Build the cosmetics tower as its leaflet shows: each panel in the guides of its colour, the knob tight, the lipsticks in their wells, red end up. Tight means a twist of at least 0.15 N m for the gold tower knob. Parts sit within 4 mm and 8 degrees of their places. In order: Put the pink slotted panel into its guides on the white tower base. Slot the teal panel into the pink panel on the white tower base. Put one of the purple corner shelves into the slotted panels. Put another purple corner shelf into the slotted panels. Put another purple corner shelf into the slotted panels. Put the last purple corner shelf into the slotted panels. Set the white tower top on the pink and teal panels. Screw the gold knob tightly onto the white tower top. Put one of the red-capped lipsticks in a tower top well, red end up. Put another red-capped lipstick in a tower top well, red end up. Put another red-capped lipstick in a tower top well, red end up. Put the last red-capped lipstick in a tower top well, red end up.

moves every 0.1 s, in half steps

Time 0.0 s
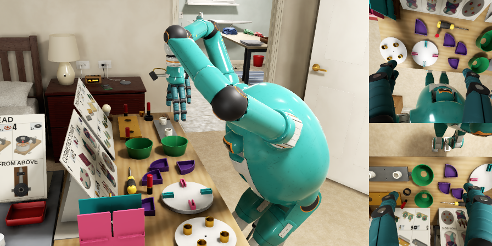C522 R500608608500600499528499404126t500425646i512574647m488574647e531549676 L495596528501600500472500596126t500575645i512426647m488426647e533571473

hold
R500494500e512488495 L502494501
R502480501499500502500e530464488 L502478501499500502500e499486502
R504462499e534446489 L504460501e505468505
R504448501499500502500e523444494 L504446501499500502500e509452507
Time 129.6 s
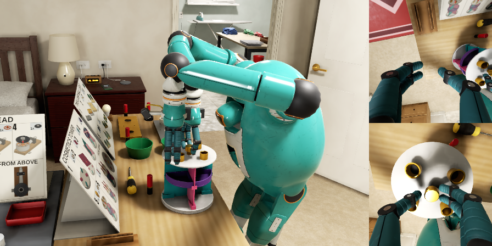C522 R510628522501600500449501586034t500473645i512525646m488525646e498553595 L497604462500600501500499600029t500524646i512477647m488477647e570558448

R502500502498386502500e488520506
R502500502498384502500
R502500502500384502500
R500504502500384500500
R500500502500384500500
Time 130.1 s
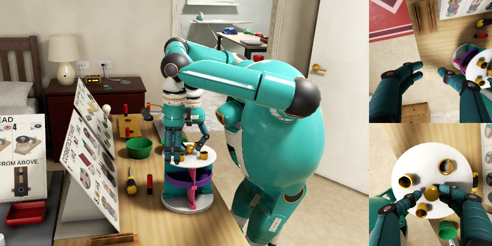C522 R510628523501600499400501495034t500473645i512525646m488525646e494559596 L497605462500600501501499600029t500524646i512477647m488477647e569558448

R500500502500384500500e493516503
R500500502498388502500
R500502502498404502500
R498500502500426500500t500503500i500497500m500496500
R498500500500458500500t500511500i500489500m500489500
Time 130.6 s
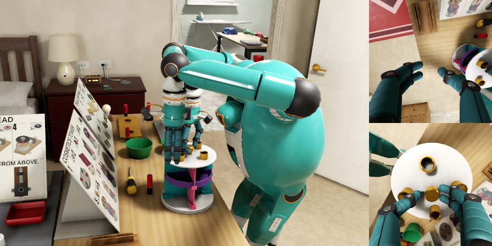C522 R510628524501600499445500417034t500474645i512525646m488525646e492564597 L497604462500600501500499600029t500524646i512477647m488477647e570558448

R500500500500486500500
Rt500506499i500495499m500495499
Rt500514494i500490496m500490496
Rt500524487i500482491m500482491
R500500500500504500500t500526486i500480491m500480491
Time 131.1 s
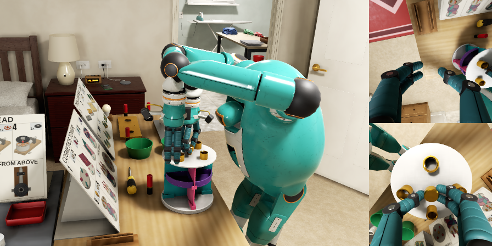C522 R510628524501600499450500413020t500481645i512519646m488519646e492564597 L497604462500600501500499600029t500524646i512477647m488477647e570558448

R500500498500528500500t500527487i500477491m500477491
R500502498500556500500
R502502498500582500500
R502502498502600498500i500478491e509478498
R500502498502608498500
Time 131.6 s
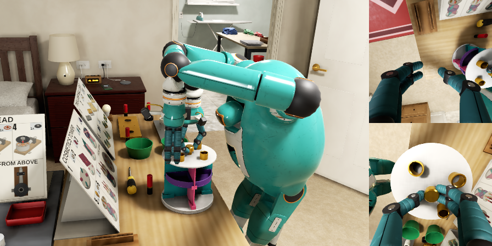C522 R510628523501600499411500455019t500481644i512518646m488518646e493561597 L497604462500600501501499600029t500524646i512477647m488477647e570558448

R500502498502608498500
R500502498500608498500
R500502498500608498500
R500502498500610498500
R501504496500610498500e513474495
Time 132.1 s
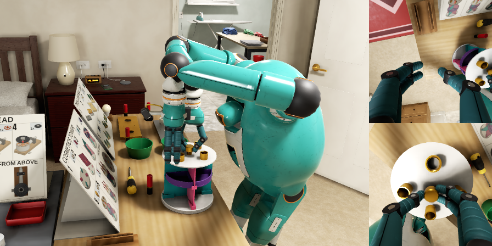C522 R510628523501600499415501553019t500481644i512518646m488518646e496556596 L497604462500600501501499600029t500524646i512477647m488477647e569558448

R501504496500610498500
R498504498502608498500
R498504498500608498500
R498504498500608500500
R498504498500608498500
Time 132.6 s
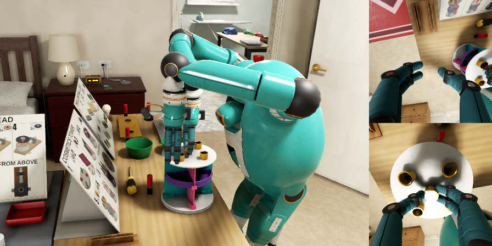C522 R509628523501600500502500600019t500481644i512518646m488518646e500549595 L497604462500600501500499600029t500524646i512477647m488477647e569558448

R500504498500610498500
R500504500500610498500e520474492
R500504500500608498500
R500506500500608500500
R500506500502608500500
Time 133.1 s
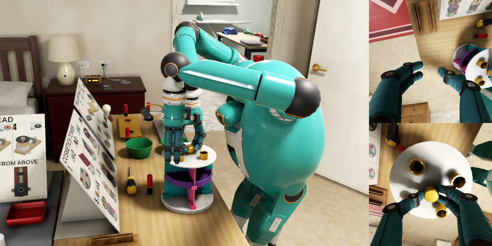C522 R509628523501600499586500550019t500481644i512518646m488518646e505542593 L497604462500600501500499600029t500524646i512477647m488477647e569558448

R502506500502610498500
R502506500500608498500e532472487
R502506500500592498500
R502506498500572498500
R502506498500542500500
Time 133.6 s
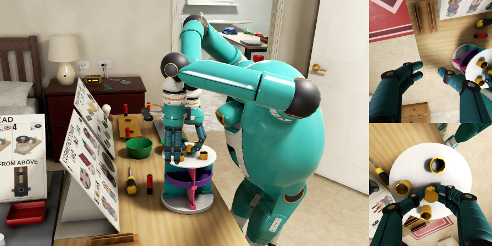C522 R509628523501600499594499465019t500481644i512517645m488518646e512536591 L497604462500600501500499600029t500524646i512477647m488477647e569558448

hold
Ri500481492m500477490
hold
Rt500521491i500485495m500482493
Rt500507497i500495498m500494498
Rt500499500i500501500m500501500
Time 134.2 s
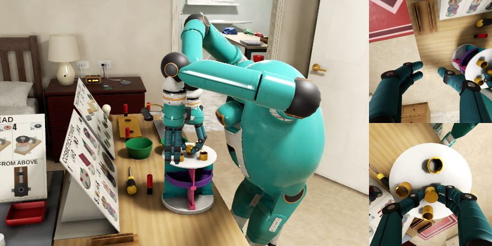C522 R509628523501600499592499460021t500480645i512517645m488519646e513535591 L497604462500600501500499600029t500524646i512477647m488477647e569558448

Rt500498500i500502500m500502500
Rt500497500i500503500m500503500
Rt500496500i500504500m500504500
Rt500495500i500506500m500505500
Ri500506501
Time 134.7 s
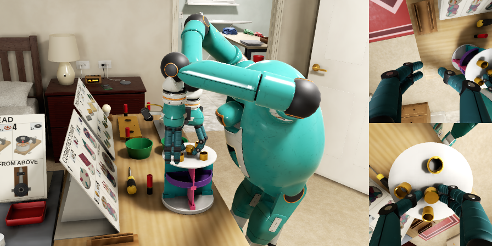C522 R509629523501600499591499459030t500475645i512522646m488524646e513536590 L497604462500600501500499600029t500524646i512477647m488477647e569558448

R500498500t500498501i500504501
R500486500
R500470500t500502500i500498500m500497500
R500448502t500506498i500495499m500495499
R496436507t500502500i500497500m500497500
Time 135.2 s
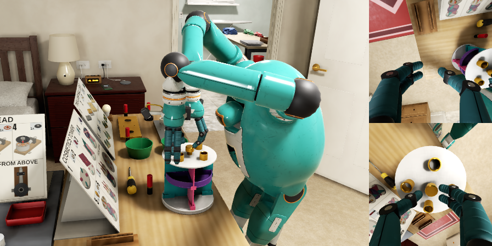C522 R509621524500600499591499459029t500477644i512523646m488523646e514533592 L497604462500600501500499600029t500524646i512477647m488477647e570558448

R483454529t500508498i500494499m500495499
R470482553t500498501i500501501m500501501
R457508574500502500500t500498501i500501501m500501501
R445526590
R441534597500502498500i500501500
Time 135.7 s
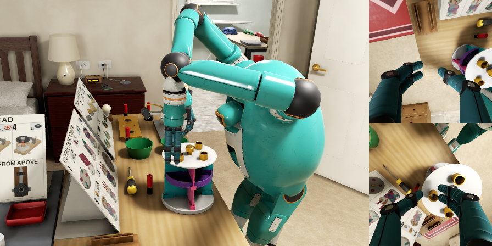C522 R498620542501600499591499458029t500476645i512523647m488523647e509528607 L497604462500600501500499600029t500524646i512477647m488477647e569558448

R443534600
R443534600502502500500
R441534599502504502500
R441534597
R441534597e482510570
